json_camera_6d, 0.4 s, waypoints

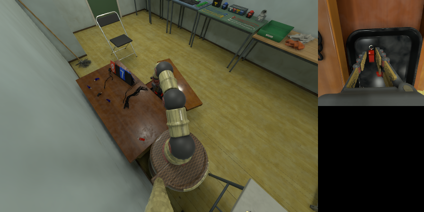R -47 -184 1302, -9 42 91, 75 -57 34, 31. Base. Camera 1070, 0 -50 -86
{"arm": {"position": [-0.047, -0.184, 1.302], "rotation": [-0.656, -0.709, 0.259, 0.749, -0.570, 0.337], "gripper": 0.031}, "base": [0.000, 0.000, 0.000]}

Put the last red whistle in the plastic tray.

{"arm": {"position": [-0.044, -0.203, 1.265], "rotation": [-0.662, -0.705, 0.255, 0.744, -0.576, 0.340], "gripper": 0.031}, "base": [0.000, 0.000, 0.000]}
